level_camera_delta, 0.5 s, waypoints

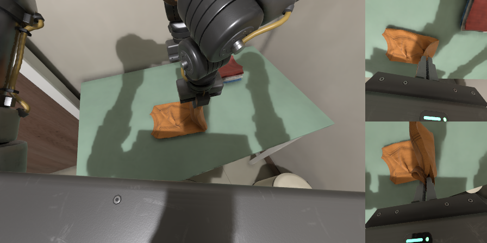R 46 354 280, 4 97 22, 98 -8 21, 5. L 17 349 415, 12 99 -11, 97 -9 21, 3. Base. Camera 528, 0 86 51, 100 0 0

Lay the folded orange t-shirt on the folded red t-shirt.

R402601479500500500495 L398604478500500500497 B500500500
